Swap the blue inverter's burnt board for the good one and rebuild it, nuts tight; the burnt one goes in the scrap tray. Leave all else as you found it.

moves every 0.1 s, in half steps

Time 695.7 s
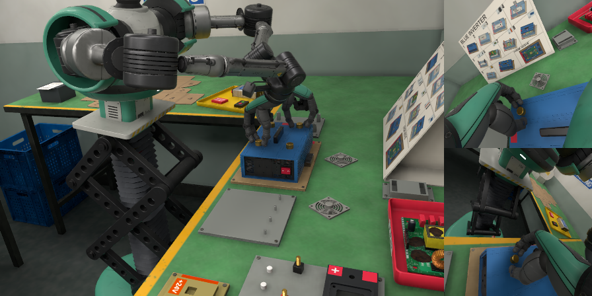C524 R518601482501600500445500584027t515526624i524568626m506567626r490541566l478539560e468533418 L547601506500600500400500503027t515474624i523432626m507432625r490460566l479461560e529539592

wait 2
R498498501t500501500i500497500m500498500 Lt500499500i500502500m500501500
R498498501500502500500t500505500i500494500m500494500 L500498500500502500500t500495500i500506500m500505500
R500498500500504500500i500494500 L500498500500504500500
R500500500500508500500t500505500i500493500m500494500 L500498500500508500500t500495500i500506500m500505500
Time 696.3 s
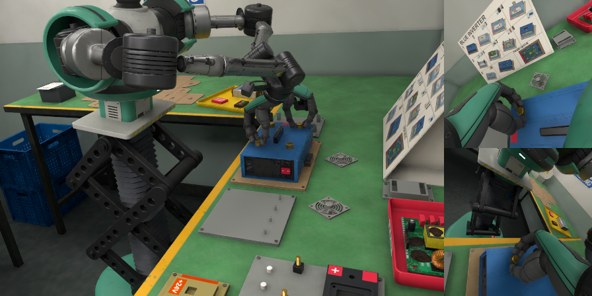C524 R518601482501600500447501585018t515529624i524563626m506563626r490541566l478539560e468533418 L547601506500600500400500504019t515470624i523437626m507436625r490460566l479461560e529539592

R500500500500520500500t500504500i500493500m500494500 L500500500500520500500t500496500i500506500m500505500
R500500500500538500500t500504500i500498499m500494499 L500500500500538500500t500496500i500506500m500505500
R501500498500570500500t500504499i499496499m500497499e452484464 L500500500500570500500t500501500i500501500m500503500e483486562
R501500498500598500500t501514495i498492497m500493496r500500498l501501498 L499500502501598502500t501490497i499505498m499503498r500500499l500500499
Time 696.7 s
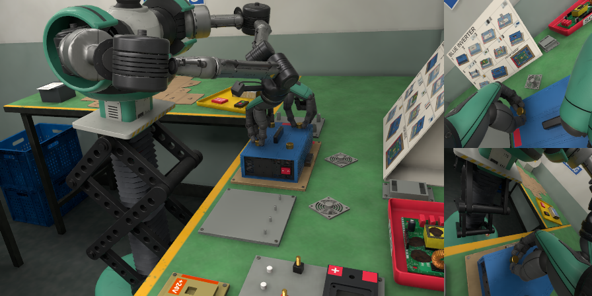C524 R518601483500600499470501596013t515532625i524560626m506560626r490541566l478539560e463532414 L548601506500600501405500531013t515469625i524440626m507440626r490460566l479461560e528538598

R499500498501612498500t502522491i497487495m499489494r500500497e425466455 L499500502501612502500t502480493i498510496m499507496r500500497l500500498
R501500498501612498500t502524490i497485494m499487493r500500497l501501497e439444473 L498500501499612502500t502474489i498514494m499511494l501500497e478468552
R501498498501594498500t502522491r500500497 L499498502498594501500t502476490r500500497e487452525
R501498498501574498500r500500497l501500498 L502496501498574501500t502477491i497514495m500511495r500500497l501500497e494458509
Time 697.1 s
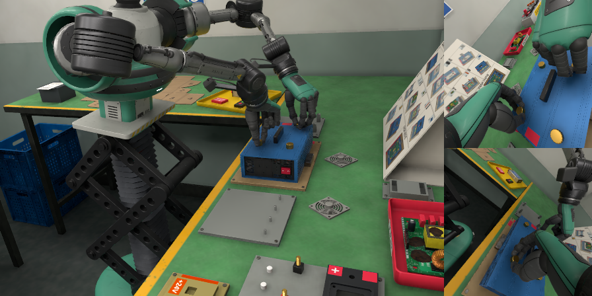C524 R518601482500600499542501591009t515534624i524558626m506559625r490541563l479540556e451522408 L547601506500600501450499587009t516465623i525441625m506441625r490460563l479461557e523532609

R501498498501562498500r500500497l500500498 L502496499500560500500r500500497
R501498498500560500500r500500497l500500498e494460507 L500496500500558500500r500500497l500500498
R499500498500562500500e488510491 L500498500500562500500t501477491r500500497l500500498
R501500498500564500500r500501497l500501498e487550480 L500498500500566500500e505512495
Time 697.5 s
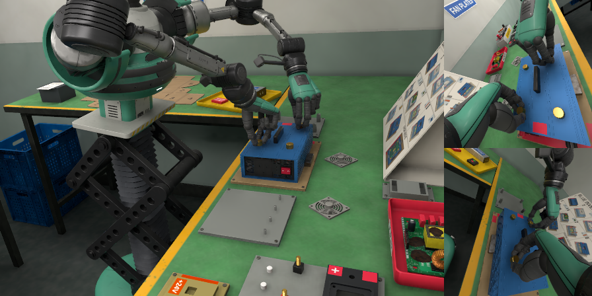C524 R517601482500600500576500566009t515534623i524558626m506559625r490540559l479540554e450515409 L548601506500600501490500599009t516465624i524441626m506441625r491460559l479461554e524531608

R501498498500566500500e491566481 L500498500502568501500i497515494r500499498l500499498
R501500498500578500500e508566492 L500498500502576501500
R501498496498596499500t504522491r500501498l500501498 L500498500502594501500
R501498498498612499500 L500500500501610502500r499499499l500499499
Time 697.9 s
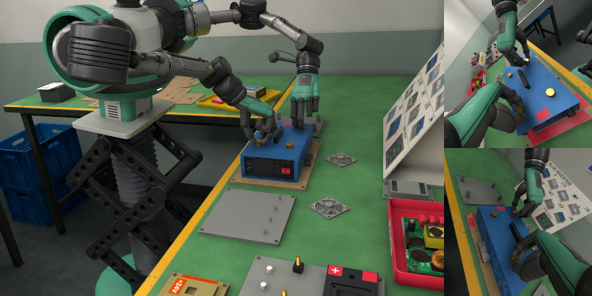C524 R517601482500600500598500518009t515534623i524558626m506559625r490542557l478541552e451527407 L548601506501600501542499591009t516465624i524441626m506441625r491459558l479460552e527535601

R501498498499618498500e588520551 L500500500501618502500
R501498498501618498500 L500500500502618501500
R501498498500618500500e590522572 L500498500502618501500t500477491r500499499l500499499e512506387
R501498498500618500500t502523491i497487495m499490495r500501500e582520580 L500498500502618501500
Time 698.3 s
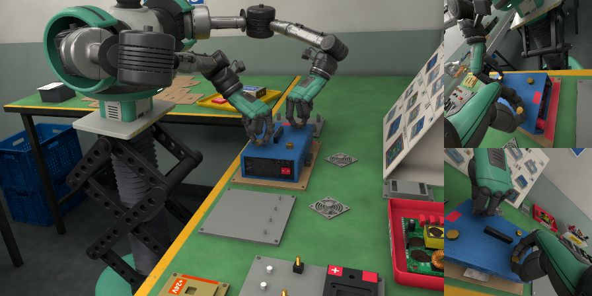C524 R518601482501600501581500441009t516533624i524557625m506558625r490542556l478542551e468532419 L548601506500600500595500532009t516465624i524441626m506441625r490458557l478459551e531539581

R501498498498618501500e574490585 L500498500502618501500
R498498499498608501500e559462578 L500498500502606499500
R499498498499586502500e541454563 L500498500502584499500
R499496498500558500500e522462541 L499498502502556499500
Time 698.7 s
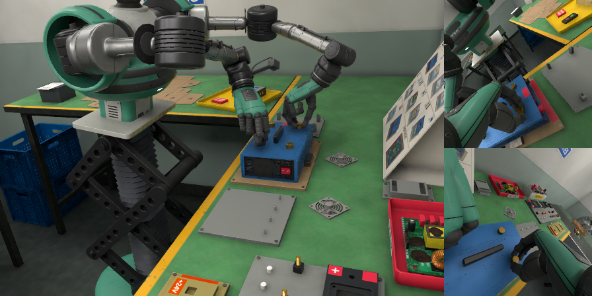C524 R518601483501600500521500402009t515533624i523557625m505557624r490543556l478542551e480528434 L548601506500600500592500461009t515465624i524441626m506441625r490458556l478458551e530538563

R499496498500528500500 L499498502502528501500
hold
hold
Rt503519493i499491496m500492496 Lt501481493i498512496m500508496r500499500
